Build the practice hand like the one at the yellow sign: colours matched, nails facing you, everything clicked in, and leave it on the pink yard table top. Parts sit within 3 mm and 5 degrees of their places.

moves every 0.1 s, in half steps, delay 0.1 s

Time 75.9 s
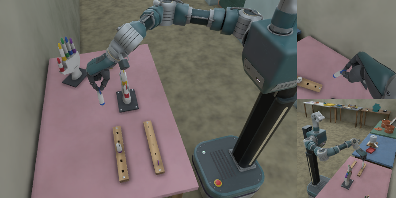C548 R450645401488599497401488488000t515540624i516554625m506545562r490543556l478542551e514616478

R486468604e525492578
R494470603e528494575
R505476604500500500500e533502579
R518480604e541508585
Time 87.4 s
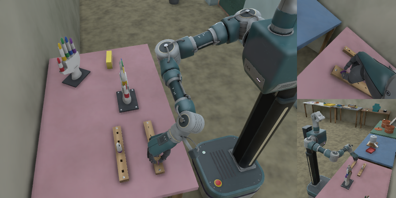C548 R503702353493600498402493480000t515536625i516559625m507544574r490541566l478539560e517644440

Rt500505500i501495500
Rt500502499i500497500
Rt500506498i500495498l501500499
Rt501511496i502490496m500500497r500500497l501500497
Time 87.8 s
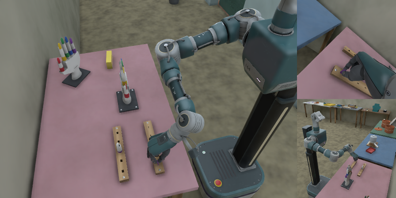C548 R503702353493600498402493480000t515539625i516556626m507544574r490541566l478539560e517644441

Rt501515495i502488495
Rt501514495m500500497r500500497l501500497
Rt501514495i502487495m500500497r500500497l501500498
Rm500500497l500500498
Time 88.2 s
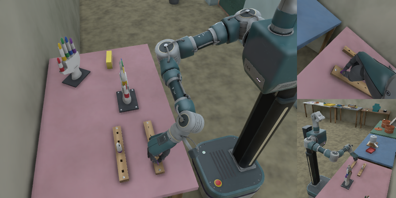C548 R503702353493600498402493480000t515541624i516555625m507544571r490541563l479539556e517644441

Rm500500497r500500497l500500498
hold
Rm500500497r500501497l500501498
R502496499
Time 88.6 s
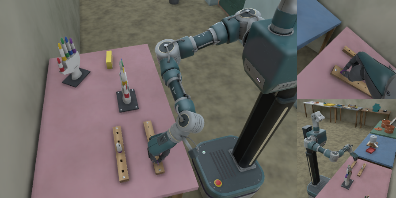C548 R503702353493600498402493480000t515541624i516554625m507544567r490540559l479539554e517644441

R502490499m500500497r500501498l500501498
R502482499
R503474500
R501462502m500501498r499501499l500501499
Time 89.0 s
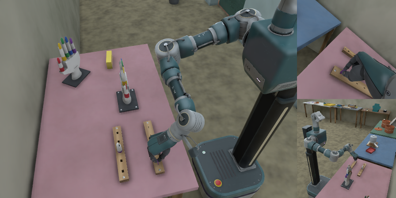C548 R503700353493600498402493480000t515541624i516554625m507544564r490542557l478541552e517643441

R497450503500502500500
R485440507500502503500e492468509
R472436513500502503500e490460516
R454434519498504501500e489462527
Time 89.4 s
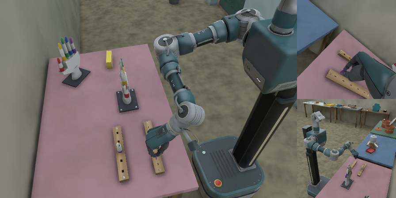C548 R500690354492600498402492481000t515541624i516554625m507545562r489542556l478542551e516638442

R439440526498504501500e489468534
R428450532497504503500e490474539
R421458536497504503500e492478540
R418470538497504503500e493486536
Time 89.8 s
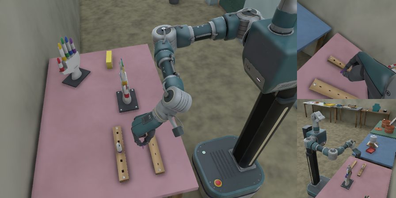C548 R487678360491600497402491484000t515541624i516554625m507545562r489542556l478542551e514631448

R414482537497504503500e495490532
R423502532498504504500
R437524528
R461538519498502501500
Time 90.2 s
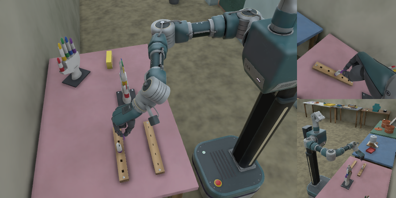C548 R471676367490599495401489486000t515541624i516554625m507545562r489542556l478542551e513629455

R481540508498502501500
R497536500
R503528497t503514495r500501500
R503518497
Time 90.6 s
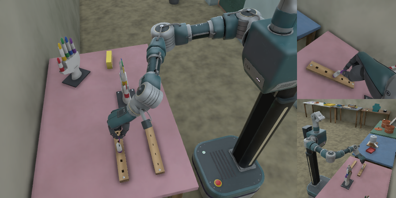C548 R466684369489599495401489487000t515541624i516554625m507545562r489542556l478542551e513634456

R502512499
hold
hold
hold
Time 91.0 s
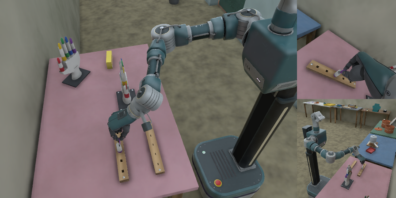C548 R466686369489599495401489487000t515541624i516554625m507545562r490543556l478542551e513635456

R504500499
hold
hold
R502498499
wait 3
R497502497500500497500
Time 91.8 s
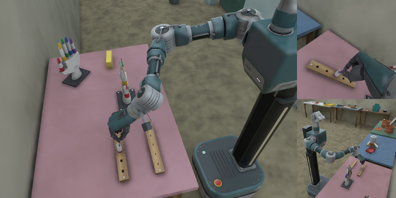C548 R466686369489599495401489487000t515541624i516554625m507545562r490543556l478542551e513635456

R495506497502500493500
R493508495502500490500
R496508495502500493500
R499508496
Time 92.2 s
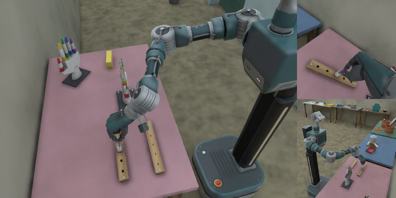C548 R465688368494600496401494487000t515541624i516554625m507545562r490543556l478542551e513636455

R502510499
R503512497
R504512499
R504510499
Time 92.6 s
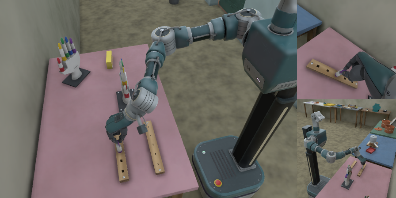C548 R465690368495600496401494487000t515541624i516554625m507545562r490543556l478542551e514637454

hold
R502502499
hold
hold
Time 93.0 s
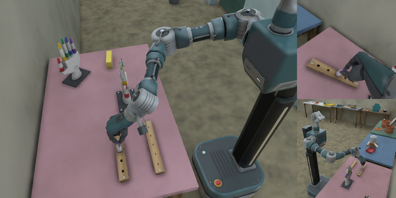C548 R465691368495600496401494487000t515541624i516554625m507545562r490543556l478542551e514637454

R502508499
R502514499e500500497
R503518500
R503522500
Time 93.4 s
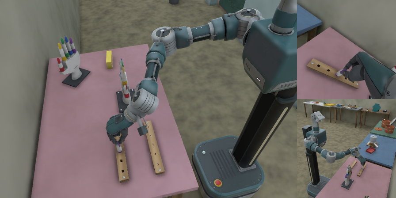C548 R465691368494600496401494487000t515541624i516554625m507545562r490543556l478542551e514637454

hold
hold
R501508502
R501498502
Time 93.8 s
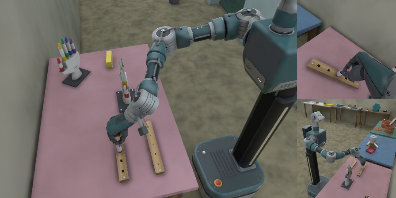C548 R465691368494600496401493487000t515541624i516554625m507545562r490543556l478542551e514637454

R501496502
hold
R504498499
hold
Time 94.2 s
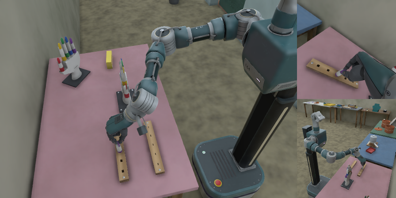C548 R465691368495600496401494487000t515541624i516554625m507545562r490543556l478542551e514637454

hold
R504492499
R504484499
R502472499
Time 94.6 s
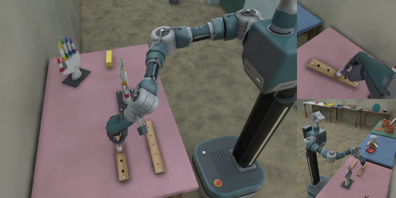C548 R465690368495600496401494487000t515541624i516554625m507545562r490543556l478542551e514637454

R500462500
R498446504
R494436515
R484426534e496462529
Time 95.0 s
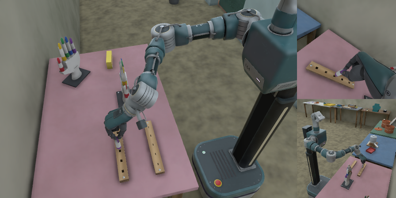C548 R464682369495600496401494487000t515541624i516554625m507545562r490543556l478542551e513633455

R474424554e497460547
R466426572e498460561
R464434583
R462438590498500501500
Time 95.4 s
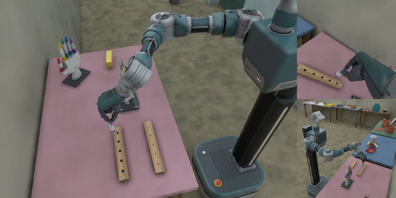C548 R459667381495600496401494487000t515541624i516554625m507545562r490543556l478542551e512625463

R462440593
R464450596
R467452599e515480570
R471456601e520482572
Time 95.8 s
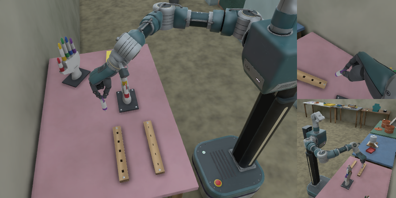C548 R451656400494600495401494487000t515541624i516554625m507545562r490543556l478542551e514621478

R475456603e524488574
R482462605500500503500e525490569
R489464607
R501468610t504513495
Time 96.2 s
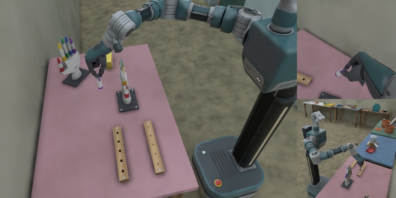C548 R446648422493600495401493487000t515541624i516554625m507545562r490543556l478542551e519618493

R514470610
R538484603
R559494591
R570504567500498500500e560504577
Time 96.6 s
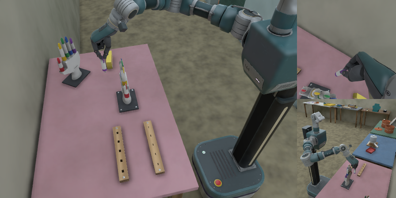C548 R450643444493600494401492488000t516541624i516554625m507545562r490543556l478542551e527618509

R570512541e552504561
R560512521
R546512509
R527514504
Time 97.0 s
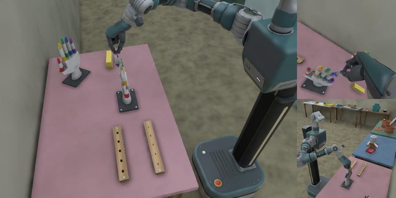C548 R463645452493600494401492487000t516541624i516554625m507545562r490543556l478542551e538620522

R513518500
R504516499
R503512497
R503508497
